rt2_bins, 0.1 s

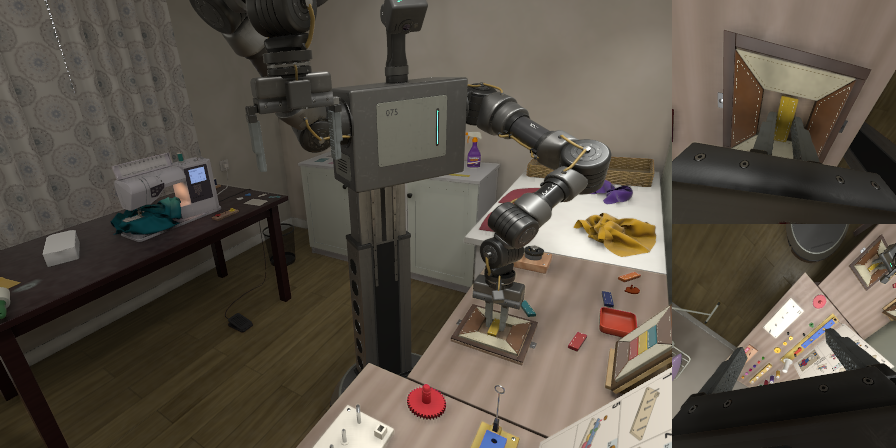R 482 -413 548, 0 0 -100, 0 100 0, 110. L 426 62 31, 1 0 -100, -84 -55 -1, 22. Base. Camera 1072 -565 680, -87 30 -38, 35 93 -8

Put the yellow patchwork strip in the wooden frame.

0 128 128 128 128 128 128 0 128 127 126 128 128 128 206 128 128 128
